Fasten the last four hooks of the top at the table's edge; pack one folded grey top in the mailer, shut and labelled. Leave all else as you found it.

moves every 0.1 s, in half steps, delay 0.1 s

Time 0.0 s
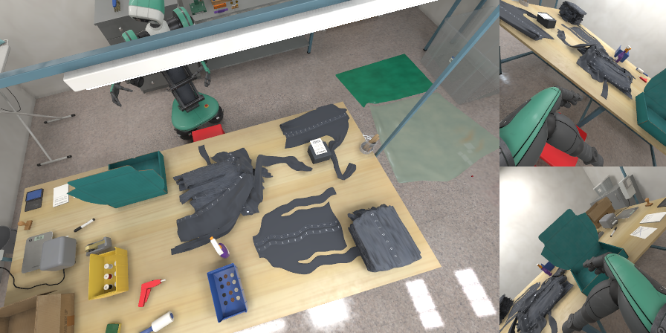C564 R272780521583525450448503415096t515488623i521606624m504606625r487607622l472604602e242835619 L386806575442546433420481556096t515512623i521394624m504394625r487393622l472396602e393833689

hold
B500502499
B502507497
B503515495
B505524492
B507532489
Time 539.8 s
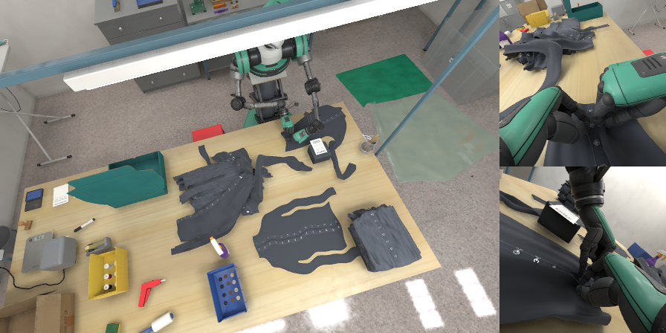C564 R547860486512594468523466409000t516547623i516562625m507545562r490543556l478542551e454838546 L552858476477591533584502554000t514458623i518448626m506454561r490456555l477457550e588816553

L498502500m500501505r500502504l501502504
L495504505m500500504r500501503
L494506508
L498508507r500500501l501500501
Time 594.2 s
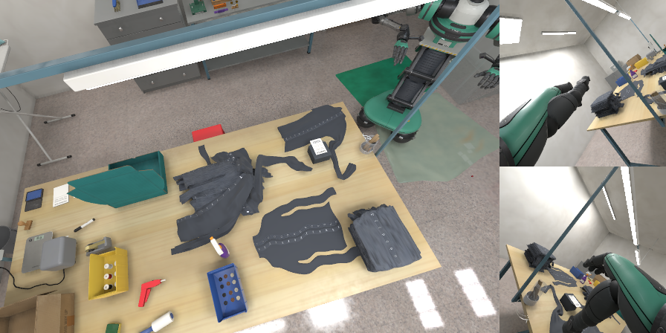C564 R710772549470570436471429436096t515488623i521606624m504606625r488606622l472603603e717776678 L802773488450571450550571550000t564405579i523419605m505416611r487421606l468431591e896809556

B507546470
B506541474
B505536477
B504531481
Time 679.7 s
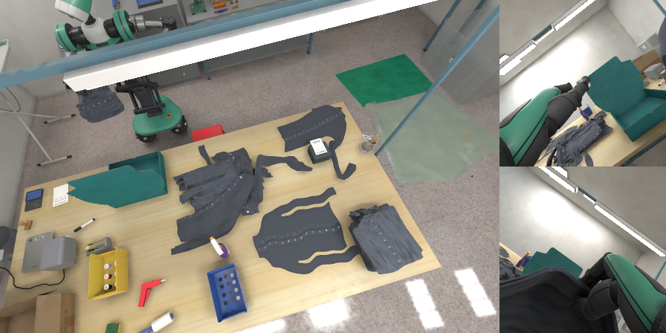C564 R227758510535562430528422444007t515525624i521547625m503547623r488547620l473549609e142800585 L304776543506571430495571571000t564405579i523420605m505416611r487421606l468432591e335760672

hold
hold
hold
Rt501539484m502489493
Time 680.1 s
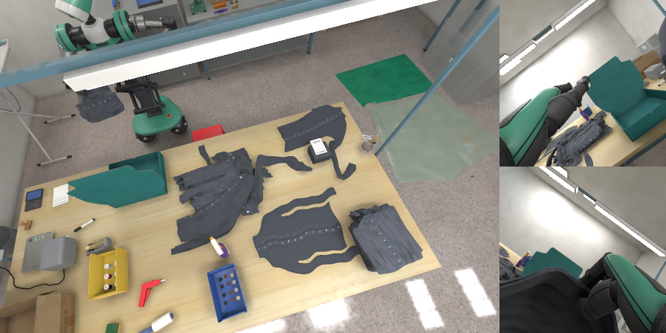C564 R227758511535562430528422444007t515525624i521547624m503547623r487547620l473549609e142800585 L304777543506571430495571571000t564405579i523420605m505416611r487421606l468432591e335760672

hold
hold
Rm501490494
B501500500
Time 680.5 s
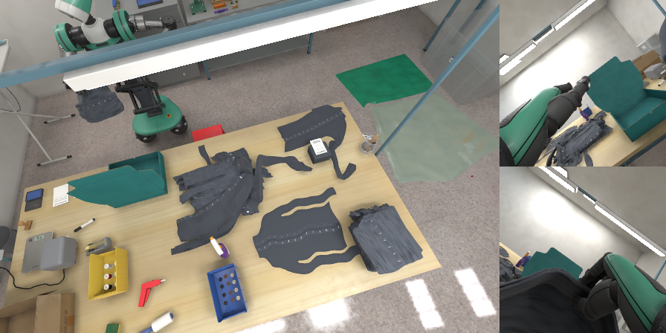C564 R227758511535562430528422444007t515525624i521547624m504547623r487547621l473549609e142800585 L304777543506571430495571571000t564405579i523420605m505416611r487421606l468432591e335760672

B504500500
Rm500492496 B509499500
B513499500
B517498500
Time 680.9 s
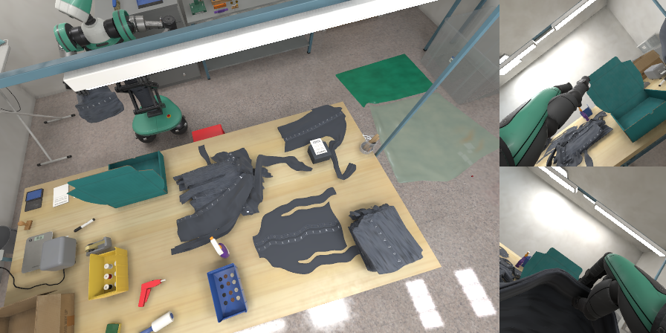C564 R227757510535562430528422444007t515525624i521547624m505547623r487548621l473549609e143800583 L304776543506571429495571570000t564405579i523420605m505416611r487421606l468432591e335760671

B521498500
Rm499493496 B525497500
B528498501
Rt502539484m500492495 B531497501
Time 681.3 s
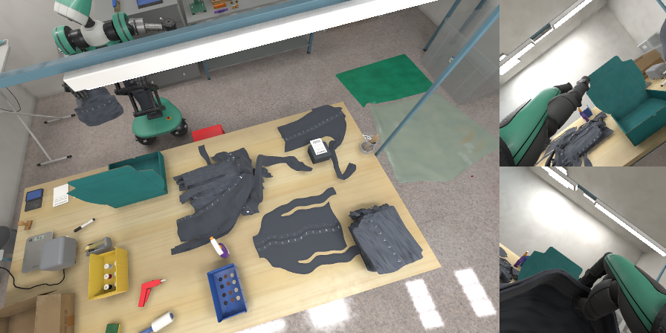C564 R228758501535562430528422444007t515525624i521547624m505548623r487548621l473549609e144800575 L306776534506571429495571570000t564405579i523420605m505416611r487421606l468432591e336760663

Rm501490494 B534497501
Rm500492495 B537496500
Rm498494497 B540496500
Rm500491495 B542496500
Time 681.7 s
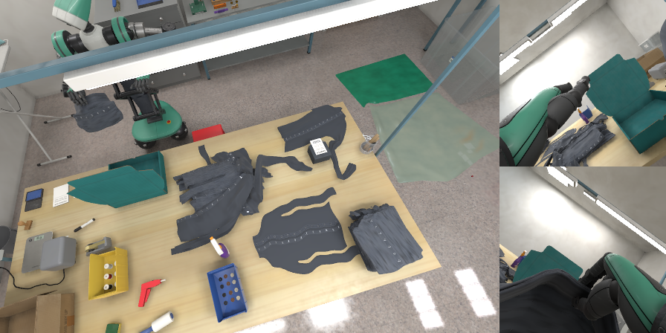C564 R231758488535562430528422444007t514525624i521547624m505548623r487548621l473549609e146800562 L308776521506571430495571570000t564405579i523420605m505416611r487421606l468432591e338760650

Rm498494497 B544496501
Rt503539484m501490494 B546496501
Rm501489493 B547495501
Rm502488492 B548495500
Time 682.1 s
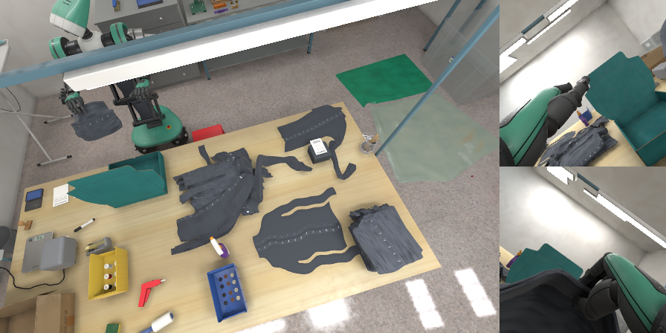C564 R234758471535562430528422444007t514525624i521547624m503548623r487548621l473549609e149800545 L311776504506571430494571571000t564405579i523420605m505416611r487421606l468432591e341760633

B548495500
Rm500491494 B549496500
B548496501
B548496501
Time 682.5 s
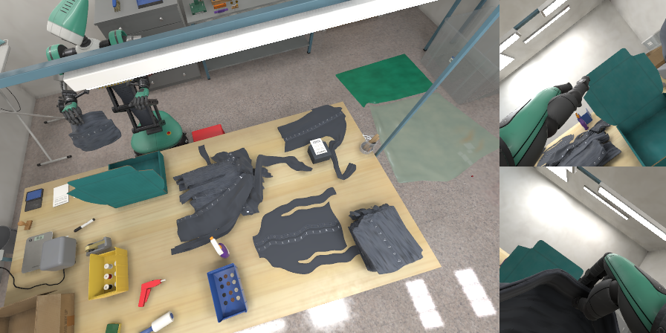C564 R236758452535562430528422444007t514525624i521547624m505547623r487548621l473549609e152800526 L314777485506571430494571571000t564405579i523420605m505416611r487421606l468432591e344760614

Rm498494497 B547495501
Rm497495498 B547495500
Rm498494497 B545496500
Rm500490494 B543496500
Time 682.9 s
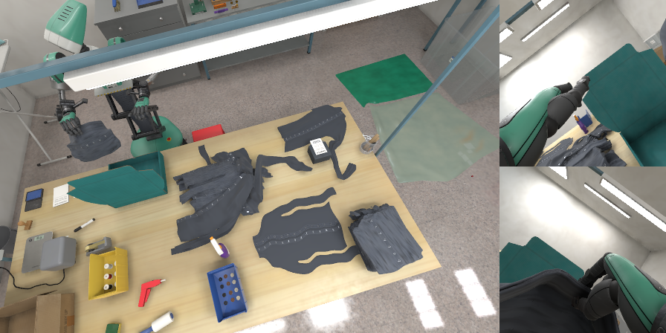C564 R240758433535562430528422444007t515526624i521547624m505548623r487548621l473549609e155800507 L317777466506571430494571571000t564405579i523420605m505416611r487421606l468432591e347760596

Rm501488493 B540496501
Rm500490494 B538496501
Rm499492495 B535497500
B532497500
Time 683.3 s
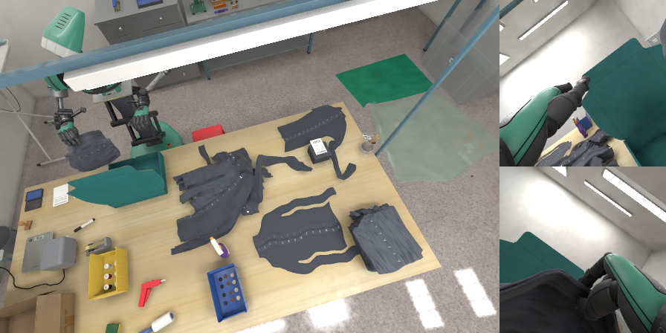C564 R243758417535562430528422444007t515525624i521547624m506547623r487548621l473549609e158800490 L320777450506571430494571571000t564405579i523420605m505416611r487421606l468432591e350760579

B529497500
Rt504539484m501490494 B526498501
Rm501489493r501497499 B522498500
B518498500
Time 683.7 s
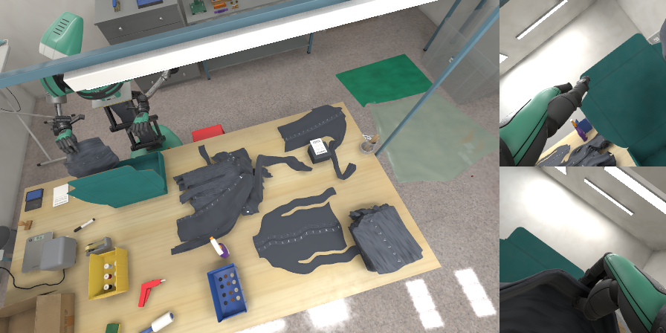C564 R245758405535562430528422444007t515525624i521547624m504548623r487548621l473549609e160800478 L322777438506571430494571571000t564405579i523420605m505416611r487421606l468432591e351760568

B514498500
Rm500491495 B510499500
B506500500
hold
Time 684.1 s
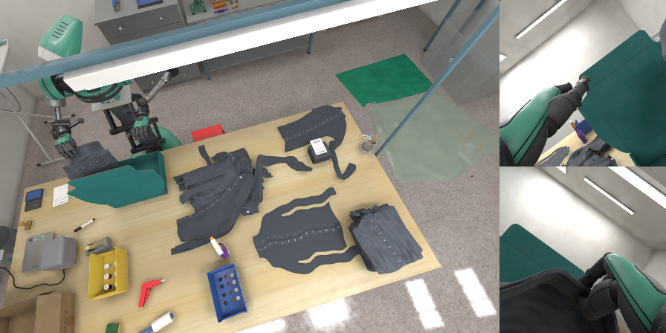C564 R246758398535562430528422444007t515525624i521547624m505547623r487548621l473549609e161800472 L323777432506571430494571571000t564405579i523420605m505416611r487421606l468432591e352760562

Rm502488492
hold
hold
Rm501490494
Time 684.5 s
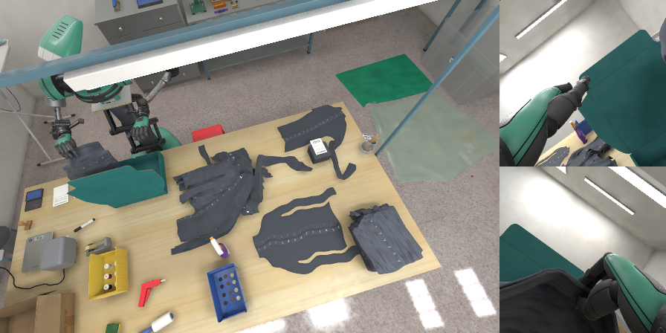C564 R246758398535562430528422444007t515525624i521547624m504547623r487548621l473549609e161800472 L323777432506571430494571570000t564405579i523420605m505416611r487421606l468432591e353760561

hold
hold
hold
R521510501500504500500m502489493
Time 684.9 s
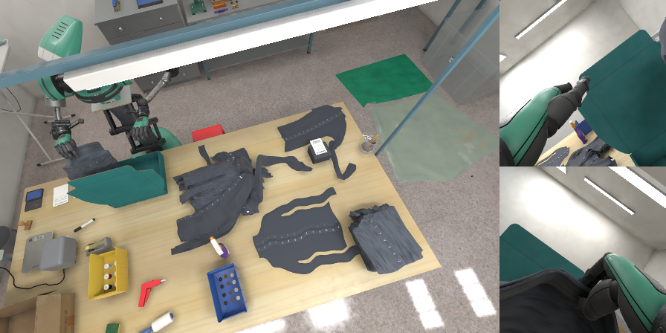C564 R246758398535562430528422444007t515525624i521547624m503547623r487548621l473549609e161800472 L323777431506571430494571571000t564405579i523420605m505416611r487421606l468432591e353760561

R545522499500506500500
R565534498502508500500
R571536497502510500500
R574538498500510500500e562504501
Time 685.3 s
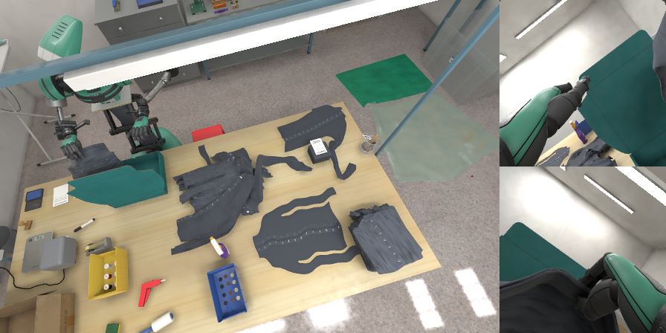C564 R253762398533563429526422443007t515525624i521547624m504547623r487548621l473549609e168802472 L323777431506571430494571571000t564405579i523420605m505416611r487421606l468432591e353760561

R574536498500510500500e549488488
R573538497500510500500e537474476
R573538497502510500500e538466472
R569542496502510500500e542470477
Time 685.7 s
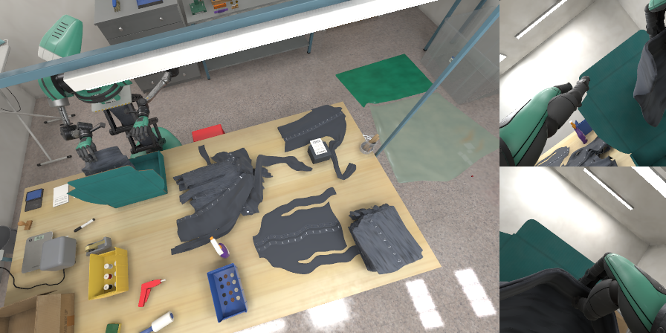C564 R268770397527563428522423441007t515525624i521547624m504547623r487548621l473549609e179800471 L323776431506571430494571570000t564405579i523420605m505416611r487421606l468432591e353760561

R564546491502510500500e547482491
R549556480500508500500
R532564472500506500500
R517570467
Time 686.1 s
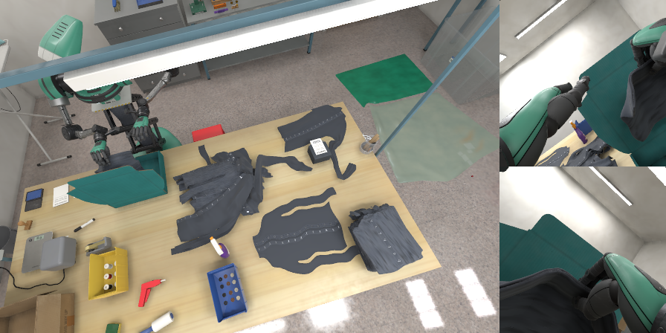C564 R280779395522564426518423439007t515525624i521547624m504547623r487548621l473549609e188796468 L323777431506571430494571571000t564405579i523420605m505416611r487421606l468432591e353761561

R512570464500502500500
R510570467500502500500
R509572471502502500500
R504576485e508504508
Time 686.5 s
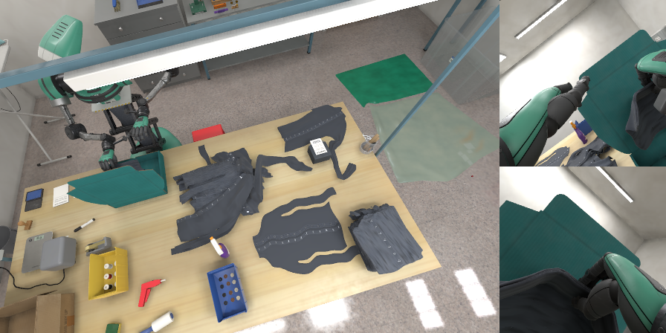C564 R283792388520564426517423438007t515525624i521547624m504547623r487548621l473549609e191798470 L323777431506571430494571571000t564405579i523420605m505416611r487421606l468432591e353760561

R500578498504502501500e500508510
R494576516507500502500
R491572531509500502500
R489558546509500502500
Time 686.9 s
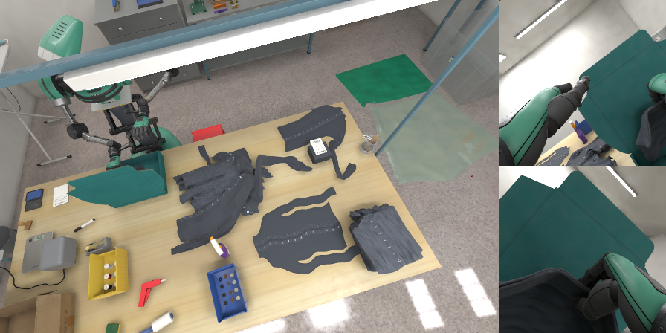C564 R283808386519566427517425436007t515525624i521547624m504547623r487548621l473549609e192799473 L323777431506571430494571570000t564405579i523420605m505416611r487421606l468432591e353761561

R485550557511500503500
R484546562514500505500
R482550560515500504500
R483552558515500504500
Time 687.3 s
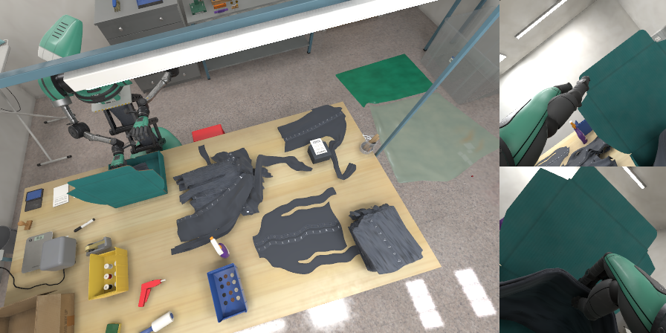C564 R281821397518572433519431430007t515525624i521547624m504547623r488547621l473549609e188805478 L323777431506571430494571570000t564405579i523420605m505416611r487421606l468432591e353760561

R483554558515500504500e477520524
R485556555515500504500e480518521
R486558551515500504500
R488562544517500504500
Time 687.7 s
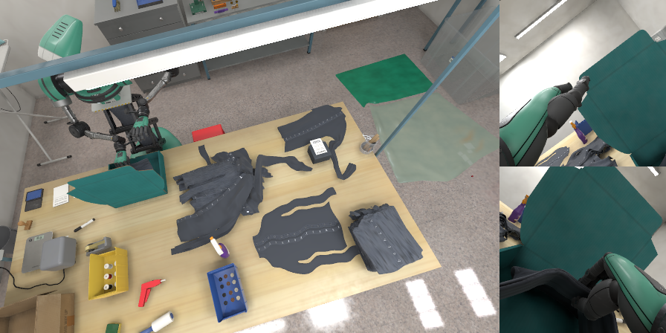C564 R277832409516579441521439424007t515525624i521547624m504547623r488548621l473549609e183810484 L323777431506571430494571570000t564405579i523420605m505416611r487421606l468432591e353760561

R489566538518502506500
R491566531518502506500
R496558524515500504500
R497536513511500502500
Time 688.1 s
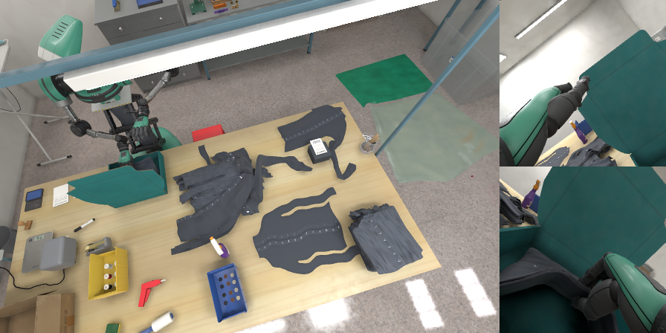C564 R275845418513586450522449417007t515525624i521547624m504547623r488547621l473549609e182813488 L323777431506571430494571571000t564405579i523420605m505416611r487421606l468432591e353760561

hold
hold
hold
Rt500521494i499486493m501494497r500499500
Rt500501500i500499500m500499500r500499500
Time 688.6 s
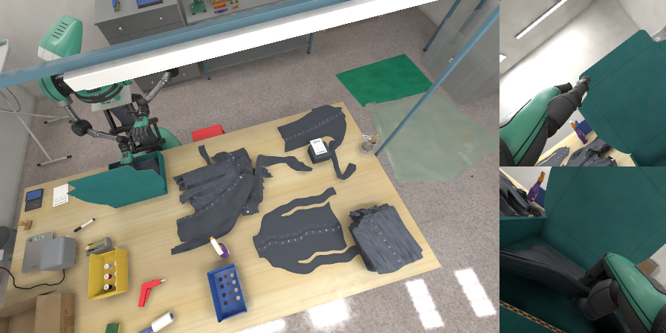C564 R275850419512588454522453415007t515525624i521547624m504547623r488547621l473549609e182814490 L323777431506571430494571571000t564405579i523420605m505416611r487421606l468432591e353760561

Rt500499500i500501500m500501500r500501500l500501500
Rt500499500i501501500m500502500r500502500l500502500
Rt500499499i500503500m500503499r500503500l500503500
Rt500499500m500503500r500504500l500504500
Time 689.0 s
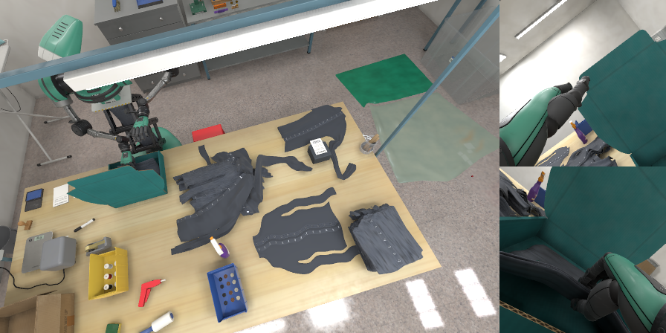C564 R275850419512588454522453415011t515523625i520549625m504548623r487548621l473549609e182814490 L323777431506571430494571570000t564405579i523420605m505416611r487421606l468432591e353760561

Rt500496499i500514500m499513501r500513500l500510500
Rt500493499i500520500m500514501r500519501l500520500
Rt500493500i500517500m500516501r500521500l500521500
Rt500497500i500513500m500514501
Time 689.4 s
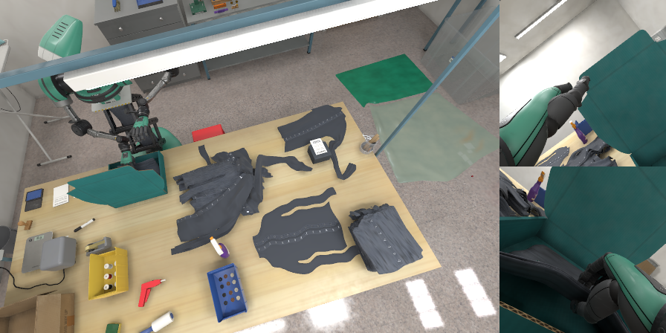C564 R275850419512588454522453415027t515519624i521561625m503560624r487561621l473561610e182814490 L323777431506571430494571570000t564405579i523420605m505416611r487421606l468432591e353760561

Rt500501501l500507500
Rt500504500m500505501r500502500l500503500
Rt500504500
hold
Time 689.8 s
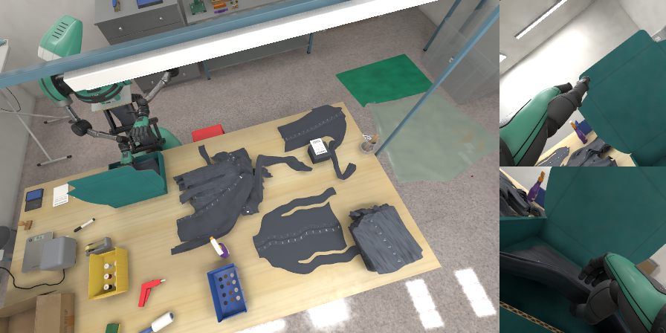C564 R275850419512588454522453415041t515517624i521574625m504573625r487574621l473576609e182814490 L323777431506571430494571570000t564405579i523420605m505416611r487421606l468432591e353760561

hold
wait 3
R497476511502500501500
R493450522504500501500e486498495
R492424525e484498492
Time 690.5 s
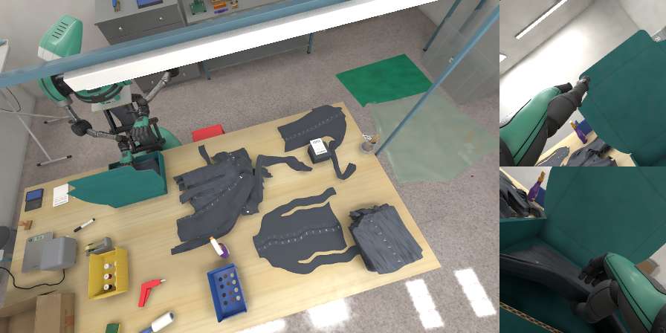C564 R274847421512589455522454414040t515519624i521574625m504574625r487574621l473577609e182814490 L323777431506571430494571571000t564405579i523420605m505416611r487421606l468432591e353760561

R493414520496500499500e487496491
R494406516491500498500
R492404508487500497500
R489406498485500496500
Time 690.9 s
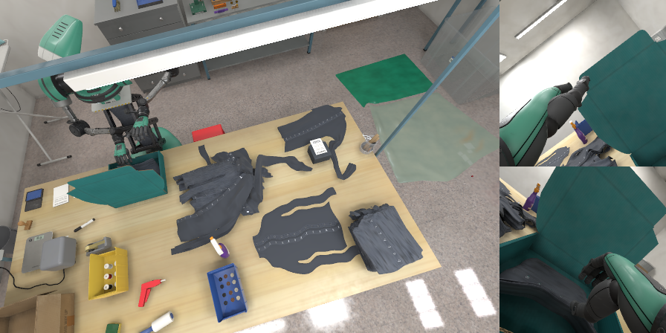C564 R273830425513587453522451416040t515519624i521574625m504574625r487574621l473577609e179813488 L323776431506571430494571570000t564405579i523420605m505416611r487421606l468432591e353760561

R487408491481500496500
R486408487480500495500e490488478
R485410487480500495500e492486475
R487418489483500496500e492486477
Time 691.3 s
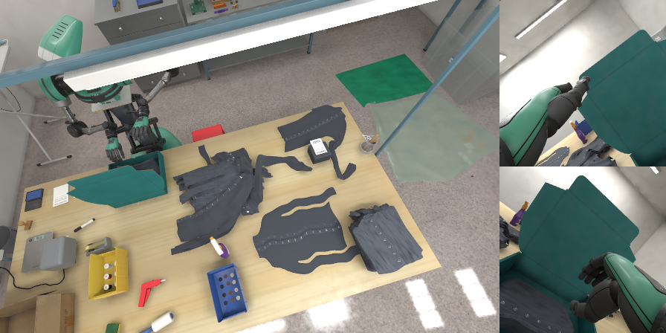C564 R271811422516580442521440423040t515519624i521574625m504574625r487574621l473577609e178812486 L323777431506571430494571570000t564405579i523420605m505416611r487421606l468432591e353760561

R489434490485500497500e496490483
R494458493491500498500
hold
hold
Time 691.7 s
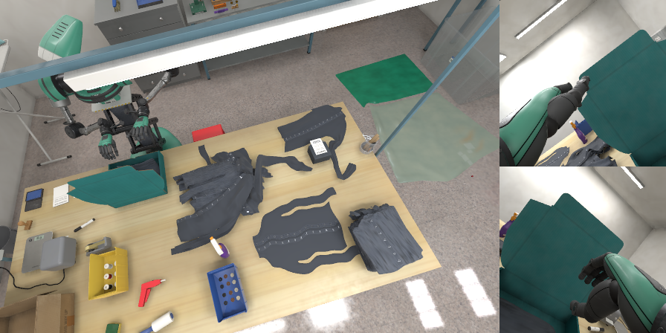C564 R269800420517575436520433428040t515519624i521574625m504574625r487574621l473577609e177810482 L323777431506571430494571571000t564405579i523420605m505416611r487421606l468432591e353761561

hold
R504520491504500501500t500503500i500499500m500497500r500498500l500498500
R509540479509500502500t500508500i500493500m500492500r500492500l500493500
R513556468513500503500t500512500i500490500m500489500r500489500l500489500
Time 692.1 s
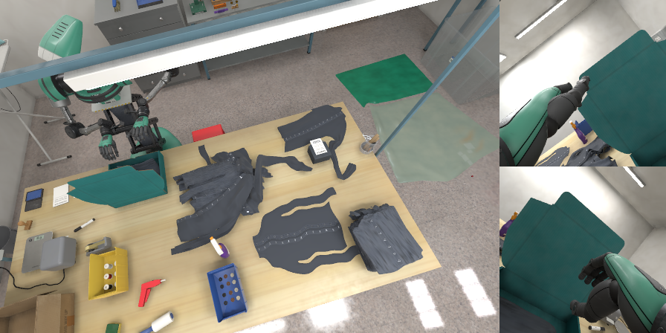C564 R269801420517575436520434428039t515520624i521574625m504573625r487574621l473576609e177810482 L323776431506571430494571570000t564405579i523420605m505416611r487421606l468432591e353760561

R514560466515500504500i500490500m500495500r500495500l500490500
R514562464515500504500t500503500i500496500m500496500r500495500l500495500
R514562466515500504500t500499500i500501500m500499500l500498500e515492492
R514562466515500504500t500507498i500498499m500496499
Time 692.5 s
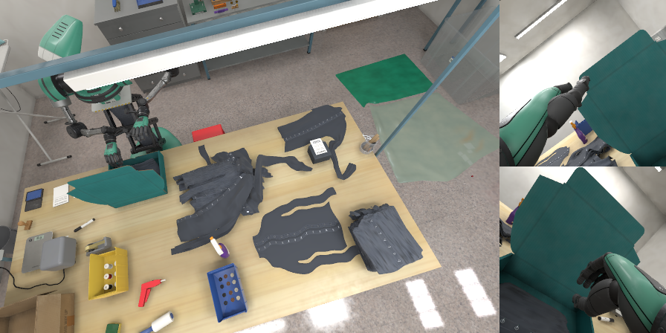C564 R272813413515582444521442421018t515530624i521563625m504564625r487565621l473565609e180810482 L323777431506571430494571571000t564405579i523420605m505416611r487421606l468432591e353760561

R514562466515500504500t500501500i500499500m500499500
R512564466515500504500t500505499i500498500m500498500
R513562468515500503500t501512496i500494499m501496499
R509566477513500503500t500499500i500501500m501500500
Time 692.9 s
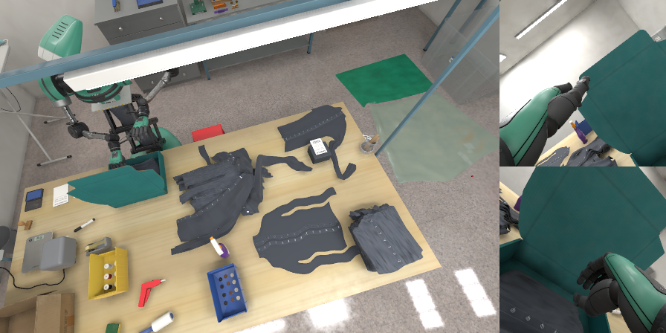C564 R275826407512588453522452415014t515533624i521563625m504562625r487563621l473565609e184808480 L323777431506571430494571571000t564405579i523420605m505416611r487421606l468432591e353760561

R505570488513500503500t500495502i500501501
R501572498511500503500t499492503m500503501
R500570502511500503500e507502502
R497568513513498503500e501504504
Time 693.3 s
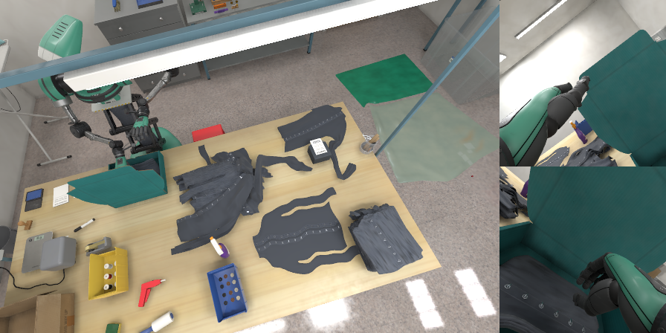C564 R276842404510592462523461411015t515532624i521562625m505562625r487563621l473565609e188808481 L323777431506571430494571571000t564405579i523420605m505416611r487421606l468432591e353760561

R492560525513500503500e496508509
R488546542513500503500
R484532553513500503500
R486522553513500503500
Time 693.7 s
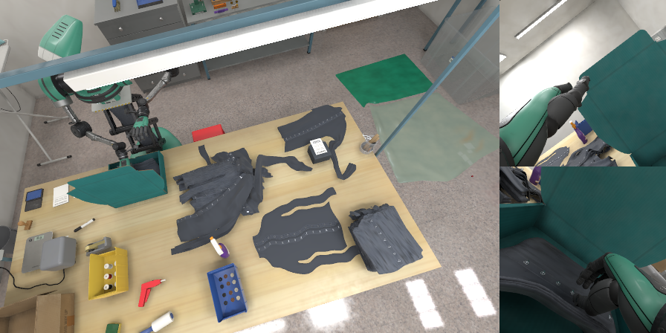C564 R274853411508595471524470408016t515532625i521562626m504562625r487563621l473565609e187809483 L323777431506571430494571571000t564405579i523420605m505416611r487421606l468432591e353760561

R488514544509500502500
R491508537507500502500
R490508535507500502500
R492506533507500502500
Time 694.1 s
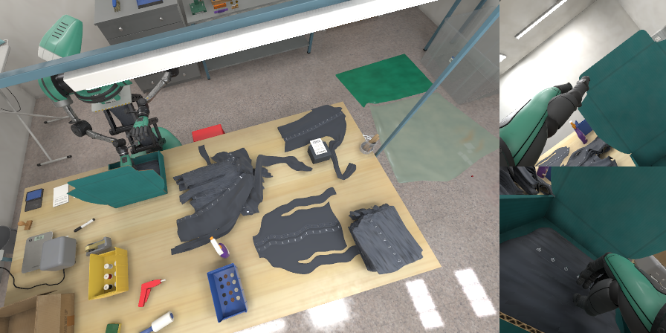C564 R272856420506597476525476406016t515532625i521562626m504562625r487563621l473565609e184812487 L323777431506571430494571571000t564405579i523420605m505416611r487421606l468432591e353760561

R491506531507500502500
R495502520
R498502509t500498500
hold
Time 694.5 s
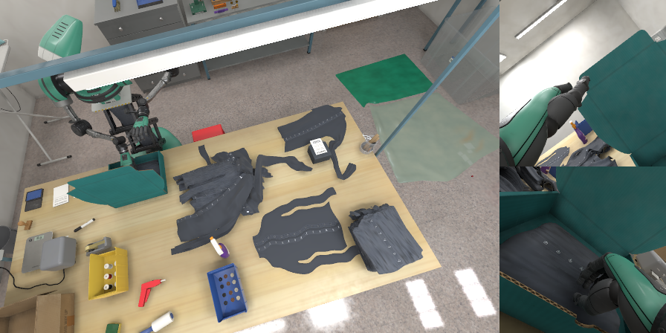C564 R270857425505598480525479405014t515533624i521562626m504562625r487563621l473565609e182814489 L323776432506571430494571570000t564405579i523420605m505416611r487421606l468432591e353760561

hold
Rt500497501
R500486498498500499500
R499462496496500499500
R501432494491500498500t500499500e492492485
R500410492487500497500t500501500
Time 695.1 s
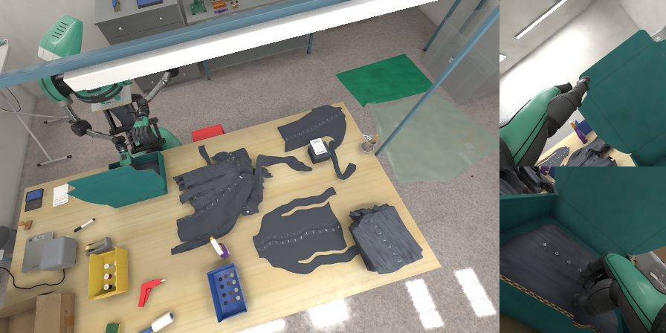C564 R270855425505598479525478406016t515531625i521562626m504562625r487563621l473565609e181814489 L323777431506571430494571571000t564405579i523420605m505416611r487421606l468432591e353760561

R497398488482500494500t500496500i500505500m500505500r500505500l500505500
R494396485478500493500t500490500i500511500m500511500r500511500l500510500
R494398485473500492500t500488500i500512500m500512500r500511500l500511500
R492398483469500493500r500508500l500508500e485490481
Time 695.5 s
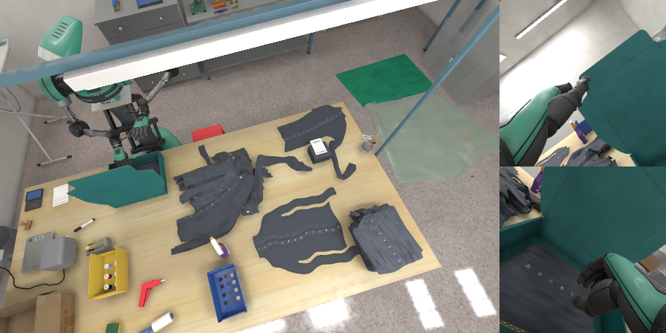C564 R270835422509594468524467409025t515527625i521567626m504567625r487567621l473569610e180812486 L323777431506571430494571570000t564405579i523420605m505416611r487421606l468432591e353760561

R489398482469500491500e484488477
R489400480467500492500e485488479
R489410482469500493500e489488482
R492420485474500494500e492488483
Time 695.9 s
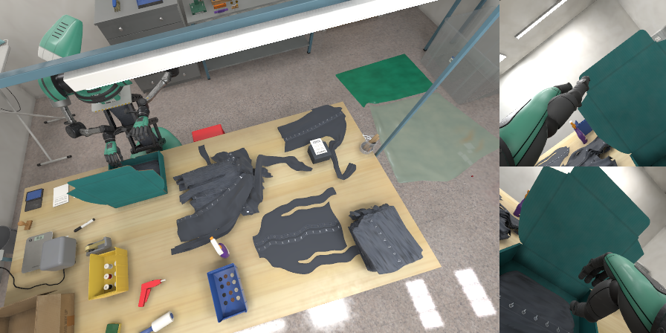C564 R269817418513586451522449417041t515519625i521575626m504575626r487575622l473577610e176810483 L323777431506571430494571570000t564405579i523420605m505416611r487421606l468432591e353761561

R496444491482500494500
R499472496
hold
R500500500
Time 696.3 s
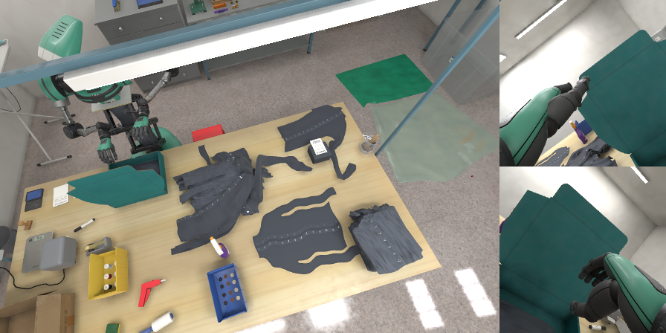C564 R268802415517577438520436426042t515519625i521575626m504575626r487575622l473577610e175808480 L323777431506571430494571570000t564405579i523420605m505416611r487421606l468432591e353760561

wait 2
Lt508508505i500497506m500499501
Lt512536524i499487516m500494506r500497504l501499503
Lt496567540i499480519m499488511r500488511l502489511
Lt458587539i499478510m499483511r501479514l502473513
Lt445573523i499488503m499485508r501481510l503468507
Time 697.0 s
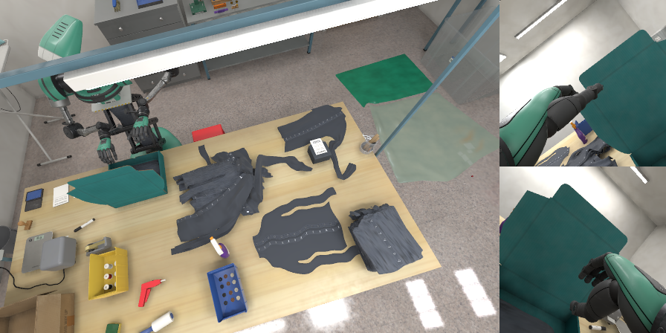C564 R268802415517577438520436426042t515519625i521575626m504575626r487575622l473577610e175809480 L323777431506571430494571570014t576437602i522406621m505409618r487416611l469428596e353760561

Li499497500m500491503r501485504l502476499
Lt477519497i500500501m500496501l502492498
Lt489508497l501499499
Lt494504499
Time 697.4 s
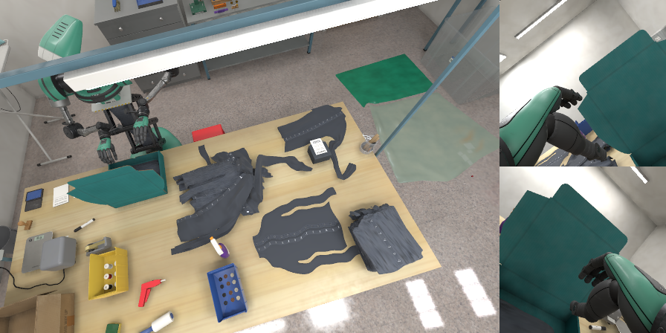C564 R268802415517577438520436426042t515519625i521575626m504575626r487575622l473577610e175809480 L323777431506571430494571570096t521508624i521394624m504394625r488394621l471396602e353760561

R500508500e512524522 L500510500e498522500
R500524498e529558551 L500526498e494558499
R500546498e539584569 L500546498e489594498
R499554496500502500500e542588570 L501554498e484614500
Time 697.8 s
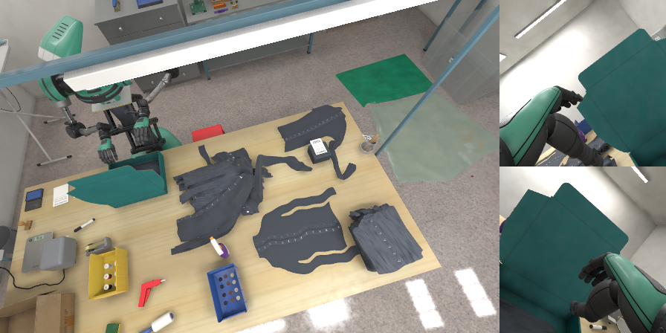C564 R268804415517577438520436426042t515519625i521575626m504575626r487575622l473577610e178813485 L323779431506571430494571571096t515512623i521396625m504394625r488393621l473399604e352765561

R498554499e541580568 L502556500e479620499
R498546499e542570564 L502548501e475616498
R496532501e544562555 L500532502e478604495
R498512500e545544549 L499512504e480582493
